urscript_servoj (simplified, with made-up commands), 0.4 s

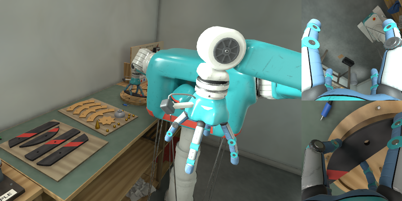R joints -61 9 90 70 -117 95 -111, -383 -566 922, 13 -1 -99, -99 4 -13, 51, tips 0 -32 123, 87 0 116, 0 33 123, -87 0 116. L joints 100 42 -68 81 -76 102 -27, 483 124 1242, 0 0 -100, 0 -100 0, 126, tips 0 73 123, 73 0 123, 0 -73 123, -73 0 123. Torso joints 560. Base. Camera 857 177 1504, -83 -40 -40, -46 89 7
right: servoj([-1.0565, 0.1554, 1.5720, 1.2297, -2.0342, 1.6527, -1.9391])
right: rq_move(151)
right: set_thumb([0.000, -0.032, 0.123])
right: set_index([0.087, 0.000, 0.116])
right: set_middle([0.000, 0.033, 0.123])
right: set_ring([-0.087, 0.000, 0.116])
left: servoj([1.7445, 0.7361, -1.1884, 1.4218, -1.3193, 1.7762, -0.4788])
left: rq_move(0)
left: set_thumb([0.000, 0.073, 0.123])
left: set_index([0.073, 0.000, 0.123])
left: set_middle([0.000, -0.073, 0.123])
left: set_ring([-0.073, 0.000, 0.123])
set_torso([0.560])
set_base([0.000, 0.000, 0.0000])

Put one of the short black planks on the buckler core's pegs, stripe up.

right: servoj([-1.0536, 0.1537, 1.5667, 1.2278, -2.0396, 1.6433, -1.9387])
right: rq_move(181)
right: set_thumb([0.000, -0.018, 0.119])
right: set_index([0.082, 0.000, 0.119])
right: set_middle([0.000, 0.012, 0.116])
right: set_ring([-0.082, 0.000, 0.119])
